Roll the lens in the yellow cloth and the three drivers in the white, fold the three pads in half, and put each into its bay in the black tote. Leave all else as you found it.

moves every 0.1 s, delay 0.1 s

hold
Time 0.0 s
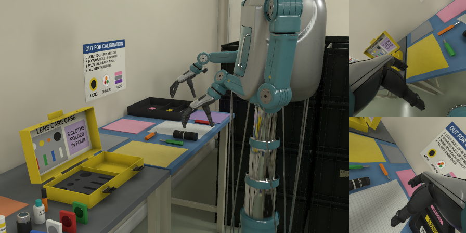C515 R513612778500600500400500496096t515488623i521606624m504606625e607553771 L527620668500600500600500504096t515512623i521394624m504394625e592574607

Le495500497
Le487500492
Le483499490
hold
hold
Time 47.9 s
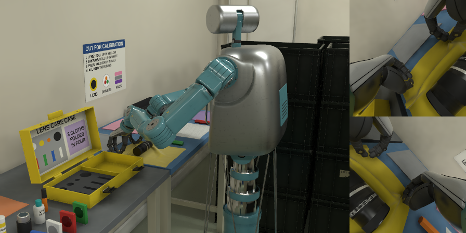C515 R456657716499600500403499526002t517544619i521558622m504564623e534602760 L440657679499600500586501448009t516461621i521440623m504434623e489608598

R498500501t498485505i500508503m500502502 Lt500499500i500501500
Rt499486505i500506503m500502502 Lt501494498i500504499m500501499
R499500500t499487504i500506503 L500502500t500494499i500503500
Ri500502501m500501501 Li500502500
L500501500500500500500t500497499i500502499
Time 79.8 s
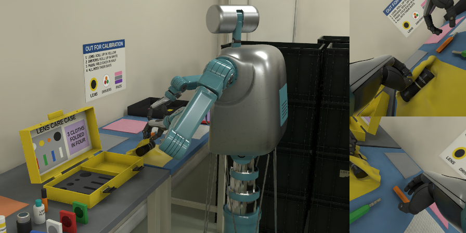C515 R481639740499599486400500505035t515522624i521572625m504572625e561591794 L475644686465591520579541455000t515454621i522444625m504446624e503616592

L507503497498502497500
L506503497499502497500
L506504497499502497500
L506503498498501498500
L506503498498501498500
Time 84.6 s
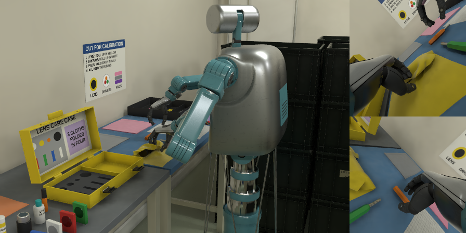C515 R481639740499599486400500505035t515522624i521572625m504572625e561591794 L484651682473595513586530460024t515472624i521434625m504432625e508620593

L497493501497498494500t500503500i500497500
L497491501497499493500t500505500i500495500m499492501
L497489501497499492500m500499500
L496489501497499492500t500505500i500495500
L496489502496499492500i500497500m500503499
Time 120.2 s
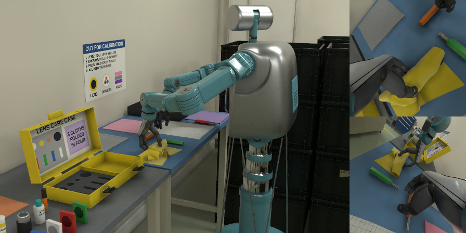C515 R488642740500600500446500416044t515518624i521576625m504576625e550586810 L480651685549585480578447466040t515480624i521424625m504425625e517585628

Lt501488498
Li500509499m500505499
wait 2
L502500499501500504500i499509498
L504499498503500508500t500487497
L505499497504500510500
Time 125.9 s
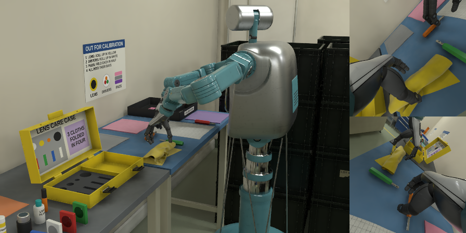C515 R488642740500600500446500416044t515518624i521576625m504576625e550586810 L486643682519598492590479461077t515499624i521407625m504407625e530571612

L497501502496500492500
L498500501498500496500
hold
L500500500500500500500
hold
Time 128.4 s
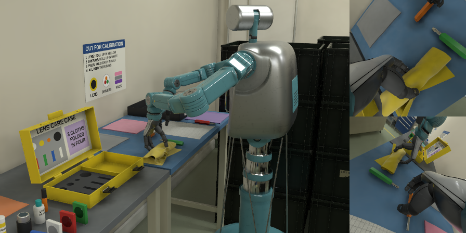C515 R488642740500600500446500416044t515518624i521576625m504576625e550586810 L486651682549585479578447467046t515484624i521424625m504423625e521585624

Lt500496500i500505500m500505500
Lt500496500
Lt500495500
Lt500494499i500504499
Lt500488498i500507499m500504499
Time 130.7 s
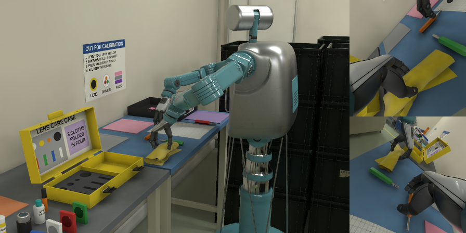C515 R488642740500600500446500416044t515518624i521576625m504576625e550586810 L490650680510599495591489461038t515481624i522428625m504428625e532570610

L508501497507500517500m500505499
L508501497508500517500
L508501497508500516500
L507502497507500516500
L506502497507500516500i499509498
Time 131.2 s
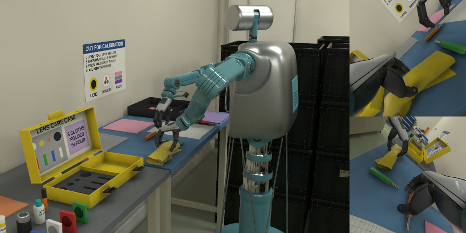C515 R488642740500600500446500416044t515518624i521576625m504576625e550586810 L493650679480597509589522461037t515481624i522429625m504428625e536564608

L506502497507500515500
L505503497506499514500
L505504498505499513500t500492499i500506499m500503499
L505503498505500512500t500495499i500505499
L504503498505500511500
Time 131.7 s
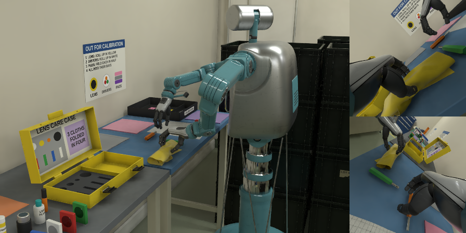C515 R488642740500600500446500416044t515518624i521576625m504576625e550586810 L495650678455587519580549466034t515478624i521429625m504429625e538570608

L503503498504500510500
hold
L500502500501500502500
Lt500494499
hold
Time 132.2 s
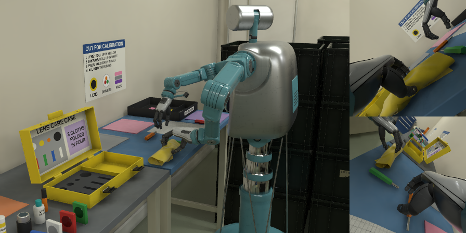C515 R488642740500600500446500416044t515518624i521576625m504576625e550586810 L497650678444579525572561469034t515478624i521429625m504429625e539575608

L499501500
Lt501495500
hold
L499501499t500497500i500503500m500501500
L500500499t500501500i500499500m500498500
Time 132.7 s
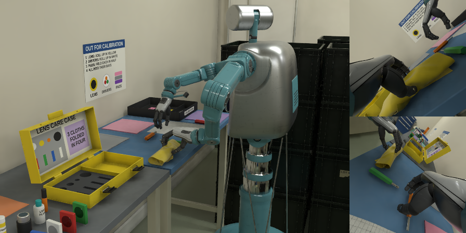C515 R488642740500600500446500416044t515518624i521576625m504576625e550586810 L497650678444579525572562469034t515478624i521429625m504429625e539575608

L501499499499499499500t500507500i500492500m500492500
L501499499t500503500i500497500m500497500
L502497499499500499500t500507500i500493500m500494500
L502497499t500502500i500498500m500498500
L501497499499500498500t500508500i500493500m500493500
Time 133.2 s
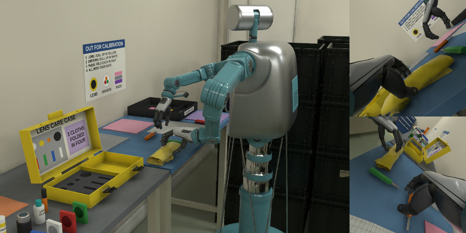C515 R488642740500600500446500416044t515518624i521576625m504576625e550586810 L497649677445580524573560469043t515482624i521424625m504424625e539574608

L501497499499500497500t500502500i500498500m500498500
L500495500499500496500t500507500i500494500m500494500
L499495501498500495500t500502500i500498500m500499500
L497494501497500493500t500507500i500493500m500493500
L497494501495500490500t500502500i500498500m500498500
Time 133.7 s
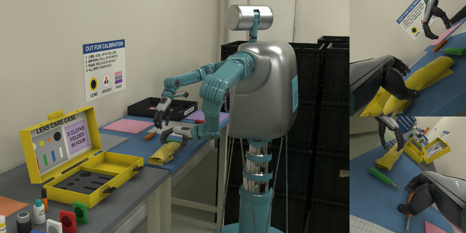C515 R488642740500600500446500416044t515518624i521576625m504576625e550586810 L498647677450584522577555467058t515490624i521417625m504417625e538569607

L496493501494500487500t500507500i500493500m500493500
L495492502494500485500t500502500i500498500m500498500
L495493502493500484500t500507500i500494500m500494500
L496494502493500483500
L495495502493500483500i500496500m500496500
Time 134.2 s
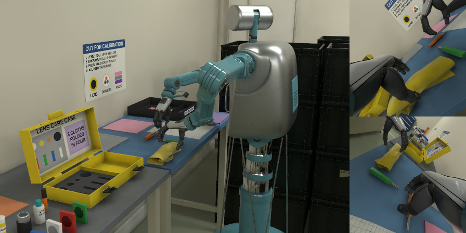C515 R488642740500600500446500416044t515518624i521576625m504576625e550586810 L496644678472595512587531462070t515496624i521411626m504411625e536559607

L495497502493500484500
L494498502493500484500
L494499503494500484500
L494500503494500484500t501499500
L493500503493500483500t501500500
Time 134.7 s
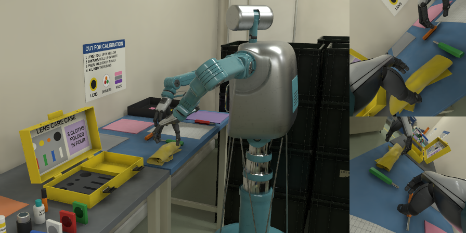C515 R488642740500600500446500416044t515518624i521576625m504576625e550586810 L494643678501600499592499460078t515500624i521407626m504407625e535558608

L494500503493500484500t500499500i500501500m500501500
L495500503494500486500
L496500502495500489500
L497500502497500491500
L499501501498500495500
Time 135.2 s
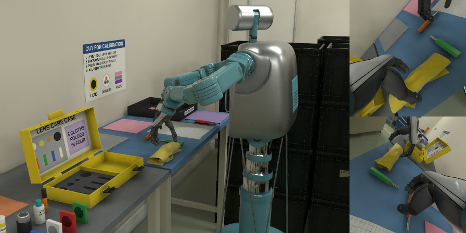C515 R488642740500600500446500416044t515518624i521576625m504576625e550586810 L492643679528595488588470462076t515499624i521408626m504408625e532573611

hold
hold
hold
L498503500499500497500
L497506501497500494500
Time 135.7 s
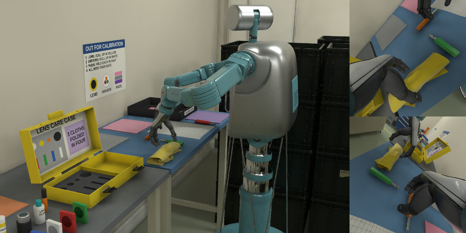C515 R488642740500600500446500416044t515518624i521576625m504576625e550586810 L492643679532594486586465463076t515499624i521408626m504408625e531576613

L496509502496500491500
L495510501496500490500
L495510501496500490500
L496509501496500491500
L497508501497501494500
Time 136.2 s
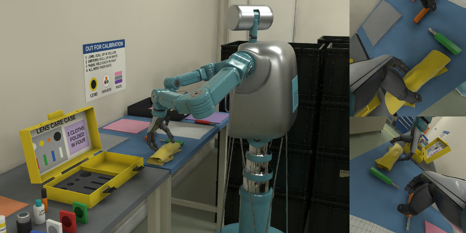C515 R488642740500600500446500416044t515518624i521576625m504576625e550586810 L490647680548586480579448466076t515499624i521408626m504408625e527586619

L498507501498500496500t500498500i500502500m500502500
L500505500499500498500t500496500m500501500
L501503500t500498500m500502500
L502503499500500501500t500495500i500505500m500505500
L503503499501500502500t500493500i500507500m500508500
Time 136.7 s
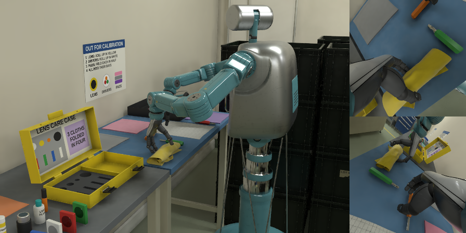C515 R488642740500600500446500416044t515518624i521576625m504576625e550586810 L490650680552583478576444467072t515496624i521409625m504409625e525590623

L503502499501500503500m500507500
L502501499i500502500m500501500
L502501499500500501500t500499500i500502500m500502500
L501501499501500501500t500494500i500507500m500505500
Lt500496500i500510500m500505500
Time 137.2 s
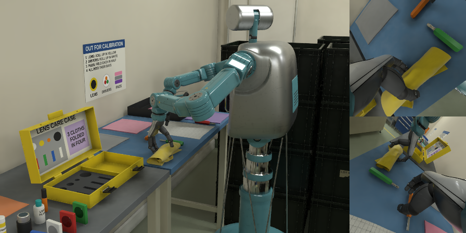C515 R488642740500600500446500416044t515518624i521576625m504576625e550586810 L491651680549584479577446466058t515490624i521416625m504416625e526589621

L501500500500500500500t500496500i500505500m500505500
Lt500496500i500504500m500505500
Li500505500m500505500
Lt500496500m500505500
Lt500496500i500504500m500505500
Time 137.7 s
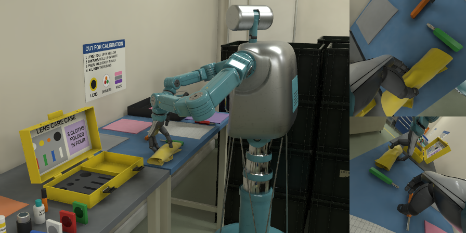C515 R488642740500600500446500416044t515518624i521576625m504576625e550586810 L491651679549585479578447466043t515483624i521426626m504424625e526588620

Lt500496500
Lt500495500
Lt500497499i500503499m500501499
Lt500492499i500506499m500503499
Lt501486498i500510498m500505499
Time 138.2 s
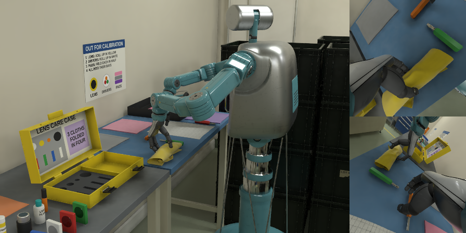C515 R488642740500600500446500416044t515518624i521576625m504576625e550586810 L491651679549585479578447466041t515483625i521428625m504427625e526588620

Lt501485498i499510498m500505499
hold
Lt501484497
Li500510498m501505499
hold
hold
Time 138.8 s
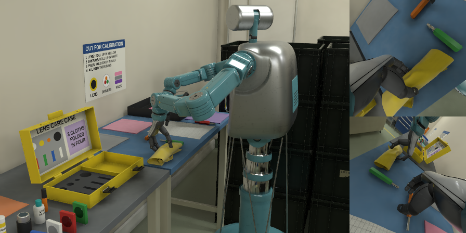C515 R488642740500600500446500416044t515518624i521576625m504576625e550586810 L491651679549585479578447466039t515483624i521429625m504428625e526588620

hold
hold
hold
hold
L502501499502500504500
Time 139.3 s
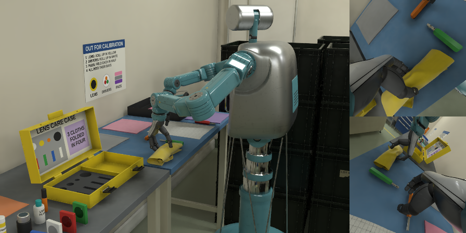C515 R488642740500600500446500416044t515518624i521576625m504576625e550586810 L491651680549585479578447466039t515483624i521429625m505428625e526588620

L503500498503500508500
L505500497504500510500
L506500496505500511500
L507500496506500513500
L507500496506500514500
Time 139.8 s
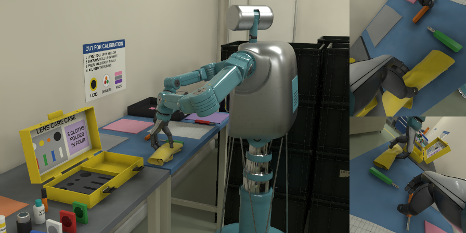C515 R488642740500600500446500416044t515518624i521576625m504576625e550586810 L492650679537592484584460464038t515482624i521430625m505429625e530582615

L507501496506500515500
L507501496506499515500
L507501496507500515500
L508501496507500516500
L508502496507500517500
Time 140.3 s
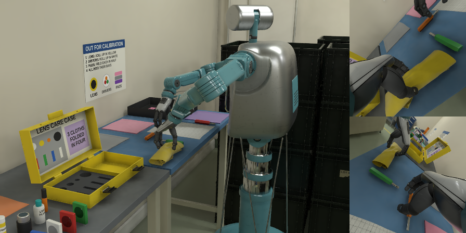C515 R488642740500600500446500416044t515518624i521576625m504576625e550586810 L495650678510599495592489461037t516482624i521430625m505429625e535566609

L508502496507501517500
L508503496507501516500t500487498
L508504497508500516500t500493499i499505499m500502499
L508504497508500516500
L507504497507500516500
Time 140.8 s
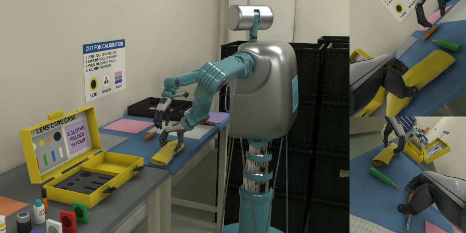C515 R488642740500600500446500416044t515518624i521576625m504576625e550586810 L498649676480598509590522462036t515480624i521430625m505429625e535560608

L506504497506500515500i500505499
L506504497506500514500
L505504498506500513500
L505504498505500512500
L504504498505500511500
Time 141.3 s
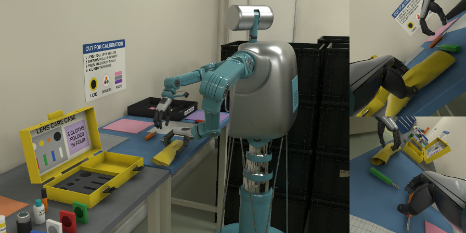C515 R488642740500600500446500416044t515518624i521576625m504576625e550586810 L501650675455587520580549466036t515480624i521430625m505429625e539568607

L503504499504500509500
L502503500502500506500
hold
hold
hold
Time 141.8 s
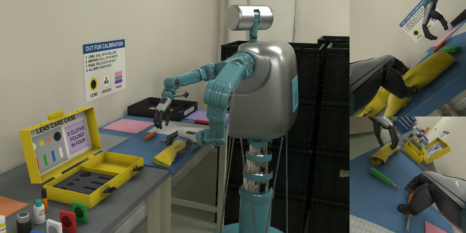C515 R488642740500600500446500416044t515518624i521576625m504576625e550586810 L502650675443579524572562469036t515480624i521430625m505428625e542575607

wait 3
L500501500
L501501499t500496500i500503500m500501500
L501500499500500499500t500502500i500495500m500495500
L502499499499500498500m500496500
L502498499499500498500t500508501i500490500m500491500
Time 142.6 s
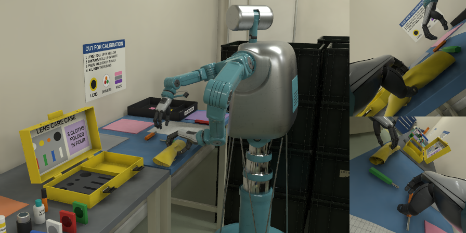C515 R488642740500600500446500416044t515518624i521576625m504576625e550586810 L502650675444579524573561469039t515480624i521427625m505426625e542574607

L502497499499501498500t500503500i500497500m500498500
L502496500499500498500t500506500i500494500m500494500
L501496500499500497500t500502500i500499500m500499500
L499495500499500496500t500507500i500493500m500493500
L499494500498500495500t500502500i500498500m500499500
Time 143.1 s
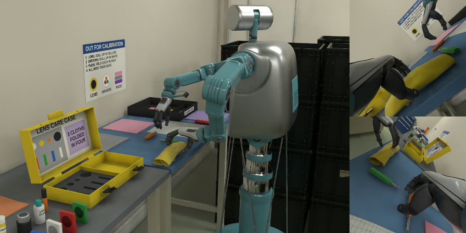C515 R488642740500600500446500416044t515518624i521576625m504576625e550586810 L503648674448582522576557467053t515487624i521420625m504419625e540570607

L498493501497500493500t500506500i500493500m500494500
L498492501496500492500t500502500i500498500m500498500
L497491501496500490500t500507500i500493500m500493500
L497491501496500489500t500502500i500499500m500498500
L497491501495500489500t500507500i500494500m500493500
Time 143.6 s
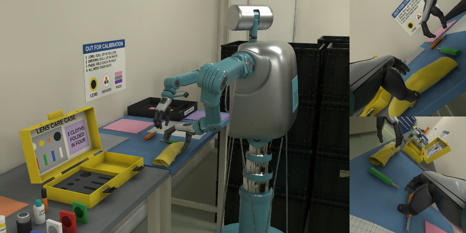C515 R488642740500600500446500416044t515518624i521576625m504576625e550586810 L503645674461591517583542465067t515494624i521412626m504412625e536560607

L497493501496500491500t500503500i500498500m500498500
L497496501498500494500t500503500i500497500m500497500
hold
hold
hold
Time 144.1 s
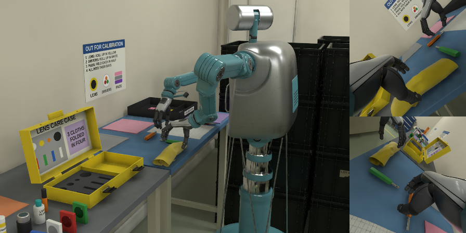C515 R488642740500600500446500416044t515518624i521576625m504576625e550586810 L502642675472595513588530463075t515498624i521408626m504408625e534552609

R504500493500498500500 L497498500499501500500t500497500i500502500m500503500
R508501486500497500500 L492496501499502499500i500501500m500501500
R512502480500496500500 L488495502499502498500t501492500i500504500m500503500e502493500
R513502478500495500500t500501500m500499500 L485494502499502497500t500496500m500504500e502492501
R514502476500494500500i500499500 L483494503498502497500i500504500m500505500
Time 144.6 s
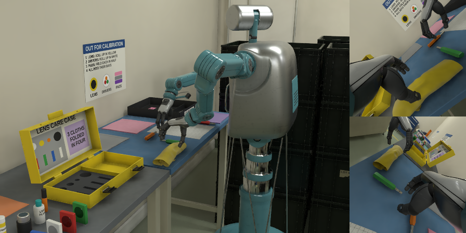C515 R491642733500600500450500413044t515518624i521576625m504576625e550586808 L498641675474596512587528460068t515493624i521411626m504410625e534550609

R514503476500495500500t500500501i499500500 L482495505498502497500t500497500i500501500m500501500
R513504478500495500500t501504500i500497500m500499500 L481495506498501497500t500491500i500504500m500502500
R511505481500495500500t500501500i500498500 L480495507498501496500t500497500m500504500
R508505485t500503500i500498500m500498500 L479497509498502496500t500498500i500502500m500502500
R506506490500498500500t500500501m500499500 L477498511498502497500t500494500i500505500m500504500
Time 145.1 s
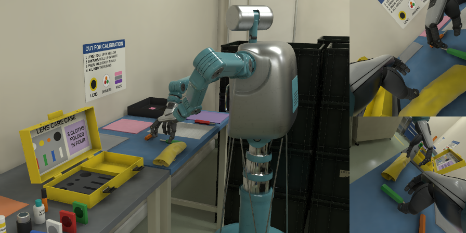C515 R498644722500600500458500409040t515520624i521574625m504575625e549588802 L488638678481598509588520457056t515487624i521416626m504416625e533548610

R503507495t500499500 L476498512499501497500t499500500i500503500
R501508498t500499500 L475498512499500497500t500496500i500503500
R501510499 L473498512498500497500t500501500i500502500m500502500
R501513498 L471499513498501497500t500498500m500501500
R500515498t500501500m500499500 L472499516498502496500t500494499i500505499m500503499
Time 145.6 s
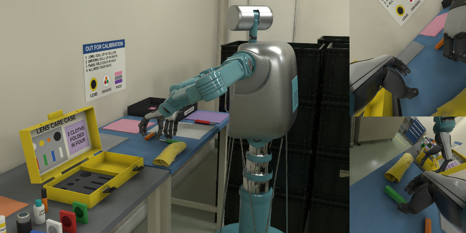C515 R499649720500600500459500409039t515520624i521574625m504574625e549591800 L475637684488599506588514455050t515484625i521420626m504419625e535567608

R500516499 L473499518498502497500t500500499i500501500m500501500
R500514500t500503500i500499500 L477499515498501498500t500496500i500503500m500502500
R500509500t500507499i500496500m500498500 L483499511499501498500t500502500i500501500
R500505500t500501500i500499500m500499500 L489500507t500499500
L495500503t500502500m500502500
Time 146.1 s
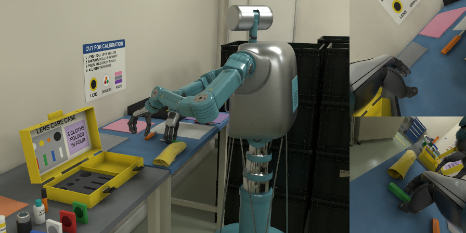C515 R499656719500600500459500409033t515524624i521571625m504572625e550594797 L463636692493600504588508453044t515481624i521424625m504421625e530590618

hold
hold
Rt500505500i500495500m500494500 L500500500
Rt500511500i500489500m500489500
Rt500511500i500488500m500489500
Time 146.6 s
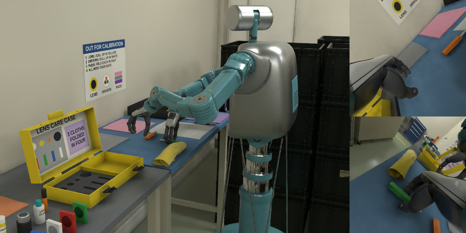C515 R499656719500600500459500409030t515524624i521570625m504569625e551594797 L462637692493600504588508453044t515483624i521424625m505423625e529591619

Rt500503499i500498499m500499499
Rt501507497i500498498m501499498
Rt501513496i500495498m501498498
Rt501514496i500492498m500496499
Ri500491498m500495499
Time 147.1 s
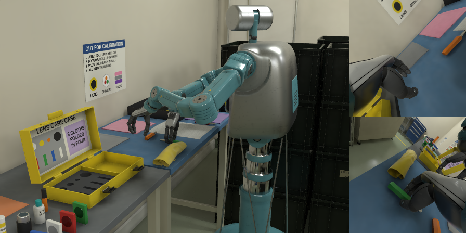C515 R499656719500600500459500409019t515531624i521565625m504565625e551594797 L462637692493600504588508453044t515483624i521424625m505423625e529591619

Rt501513496m500494498
Ri499491497
hold
hold
hold
